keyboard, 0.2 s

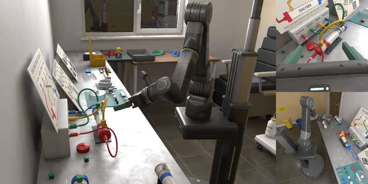R -50 424 965, -77 49 42, 49 1 87, 110. Base. Camera 663, 1 36 93, 100 -3 0

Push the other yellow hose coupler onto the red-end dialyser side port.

esc
